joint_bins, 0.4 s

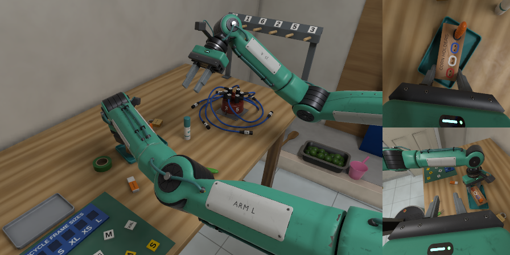R joints 66 7 -29 74 -100 96 -41, 697 21 283, -2 77 -64, 100 2 -1, 36. L joints 74 7 -50 28 62 -80 117, 855 149 37, 15 -26 -95, -97 -24 -8, 49. Torso joints 580. Camera 181 558 648, 57 -59 -57, -72 -70 0

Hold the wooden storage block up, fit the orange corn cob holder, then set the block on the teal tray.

128 128 128 128 128 128 128 83 128 127 128 125 128 130 126 92 128
